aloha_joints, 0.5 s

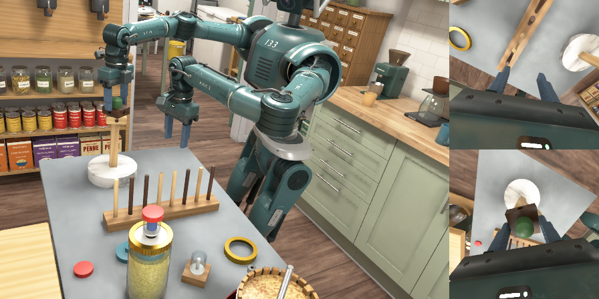R joints 96 -5 -102 41 -76 87 -93, 581 13 1065, -1 0 -100, -67 -74 1, 59. L joints 82 50 -83 112 86 -93 -87, 423 202 1040, -1 0 -100, 52 -85 0, 56. Torso joints 483. Base. Camera 637 1122 1518, -33 -82 -46, -94 29 16
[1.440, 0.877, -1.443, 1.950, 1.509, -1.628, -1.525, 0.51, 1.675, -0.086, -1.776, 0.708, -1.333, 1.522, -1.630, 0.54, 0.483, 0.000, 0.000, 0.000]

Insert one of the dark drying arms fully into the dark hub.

[1.424, 0.793, -1.477, 1.536, 1.465, -1.557, -1.724, 0.25, 1.683, -0.082, -1.787, 0.720, -1.326, 1.514, -1.327, 0.45, 0.483, 0.000, 0.000, 0.000]
